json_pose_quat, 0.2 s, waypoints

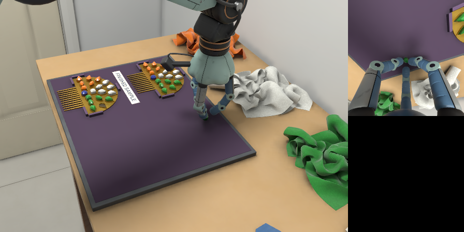R 632 140 842, 0 0 -100, 80 60 0, 14, tips 0 -16 146, 13 7 146, -13 8 146. Base. Camera 278 -388 1335, 36 69 -63, 90 -43 3
{"arm": {"position": [0.632, 0.140, 0.842], "rotation": [0.002, -0.448, -0.894, 0.000], "gripper": 0.014, "thumb": [0.000, -0.016, 0.146], "index": [0.013, 0.007, 0.146], "middle": [-0.013, 0.008, 0.146]}, "base": [0.000, 0.000, 0.000]}

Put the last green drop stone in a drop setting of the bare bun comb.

{"arm": {"position": [0.631, 0.140, 0.831], "rotation": [0.001, -0.447, -0.895, 0.000], "gripper": 0.017, "index": [0.014, 0.008, 0.147], "middle": [-0.014, 0.008, 0.146]}}
